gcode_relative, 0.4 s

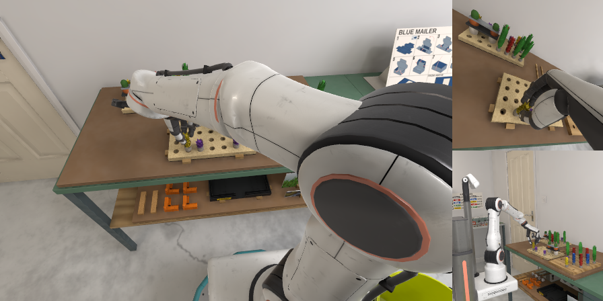R 533 237 117, 0 0 -100, 94 -34 0, 17, tips 22 47 177, 34 85 178, 9 86 178, -14 60 80, -31 60 72. Base. Camera 18 149 629, 65 -7 -76, -10 -100 0

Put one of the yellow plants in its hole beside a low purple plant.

G91 G1 X0.4 Y-0.5 Z-6.5 A0.0 B0.0 C0.0 S2.2
